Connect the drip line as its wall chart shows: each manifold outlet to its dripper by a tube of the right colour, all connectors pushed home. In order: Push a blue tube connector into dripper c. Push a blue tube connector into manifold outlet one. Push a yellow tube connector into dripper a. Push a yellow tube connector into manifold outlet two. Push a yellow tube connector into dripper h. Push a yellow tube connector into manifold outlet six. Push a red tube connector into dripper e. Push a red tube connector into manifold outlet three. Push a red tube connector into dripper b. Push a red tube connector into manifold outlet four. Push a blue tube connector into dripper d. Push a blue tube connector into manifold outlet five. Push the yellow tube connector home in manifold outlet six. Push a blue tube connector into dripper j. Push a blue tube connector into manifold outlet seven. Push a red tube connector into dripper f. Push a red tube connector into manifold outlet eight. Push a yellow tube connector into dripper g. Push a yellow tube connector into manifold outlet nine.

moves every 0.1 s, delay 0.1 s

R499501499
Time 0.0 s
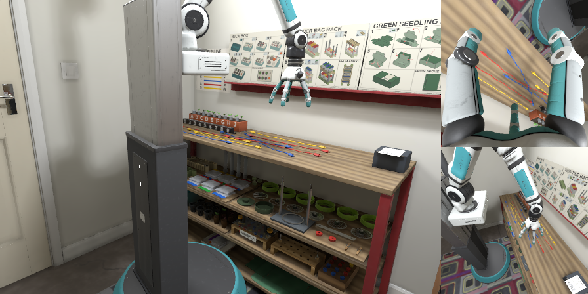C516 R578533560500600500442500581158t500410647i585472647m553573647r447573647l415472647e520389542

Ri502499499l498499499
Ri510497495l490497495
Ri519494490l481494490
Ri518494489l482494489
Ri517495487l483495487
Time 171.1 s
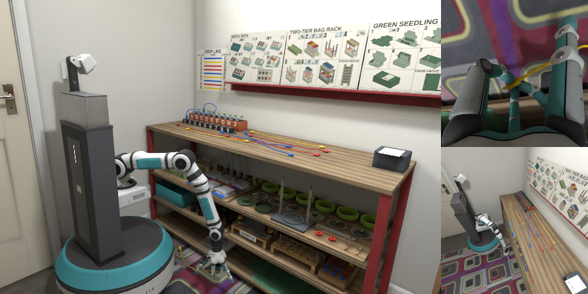C516 R499765567500600500530500595012t500485632i600467640m508512632r492511632l402468641e457611576

hold
R499495499
R497487497
R496477495
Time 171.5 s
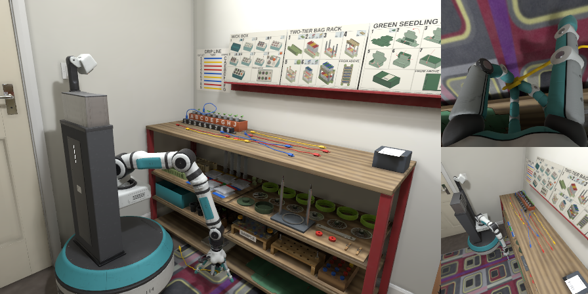C516 R498762567500600500530500595012t500485632i600467640m508512632r492511632l402468641e457608576

R494469494
R493463494
R493460493
R493460493
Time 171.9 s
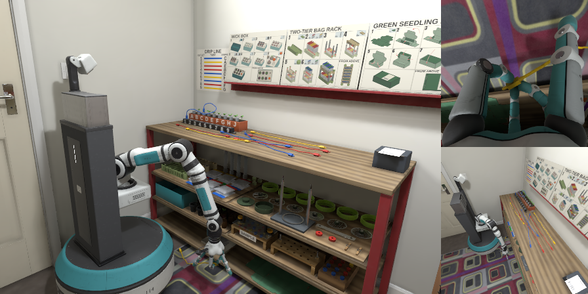C516 R495746564501600500530500595012t500485632i600467640m508512632r492511632l402468641e452593575

R492460493
R492460493
R493459493
R493461494
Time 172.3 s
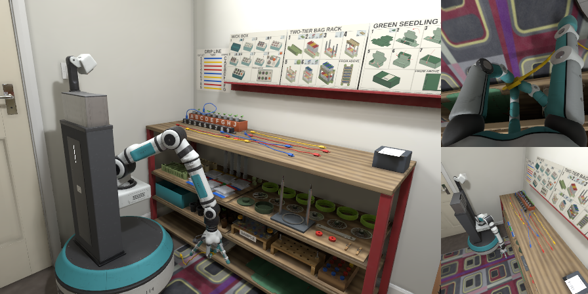C516 R491727561501600500530500595012t500485632i600467640m508512632r492511632l402468641e444578575

R494462494
R497464496
R499465497
R499467498
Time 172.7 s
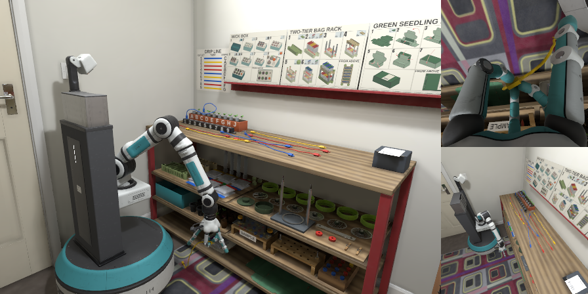C516 R490711560501600500530500595012t500485632i600467640m508512632r492511632l402468641e435566576

R500467499
R500467499m500495498r501495497
R499467499
R499467498
